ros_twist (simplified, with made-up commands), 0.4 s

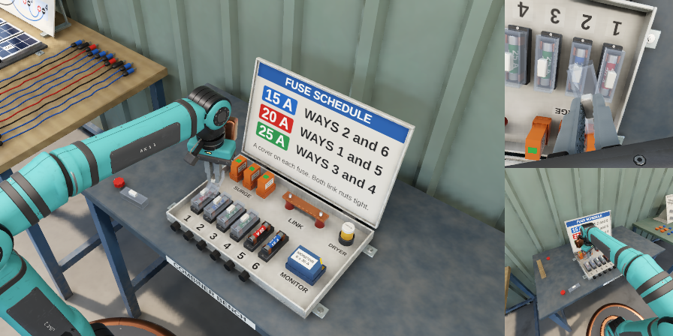R 481 -180 115, 0 1 -100, -6 100 1, 11. Camera -330 -598 1032, 67 26 -70, 35 -94 -1

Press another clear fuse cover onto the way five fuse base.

twist: {linear: {x: -0.099, y: -0.213, z: -0.011}, angular: {x: 0.00, y: -0.01, z: -0.62}}
gripper: {position: 0.000}
